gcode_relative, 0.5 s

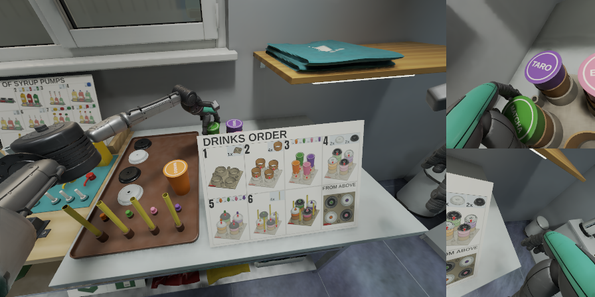R 426 -284 235, 0 0 -100, 89 -46 0, 96, tips 15 -12 123, 21 106 124, 4 106 125, -13 107 122, -28 104 102. L 707 248 96, 2 0 -100, -98 21 -2, 90, tips 15 6 124, 24 -99 125, 7 -99 126, -10 -41 62, -22 -40 55. Base. Camera 152 24 483, 73 23 -64, 27 -96 -4

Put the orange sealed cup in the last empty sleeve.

T2 G91 G1 X-16.7 Y1.4 Z37.8 A0.0 B0.1 C0.5 S90.1
T2 M100 (ring) 0.1 -0.2 2.8
T2 M100 (little) -0.5 0.0 3.0
